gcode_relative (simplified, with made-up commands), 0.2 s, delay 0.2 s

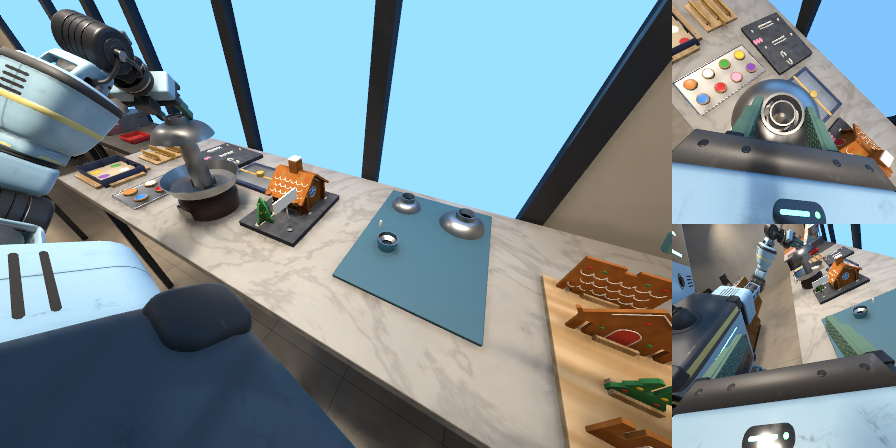R 466 -108 312, -27 94 -18, 93 22 -28, 110. L 408 773 286, 49 54 -69, 74 -67 0, 56. Base. Camera 204 55 440, 58 50 -64, 65 -76 0

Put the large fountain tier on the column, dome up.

T2 G91 G1 X-0.1 Y0.1 Z-16.9 A0.0 B0.0 C0.0 S46.4
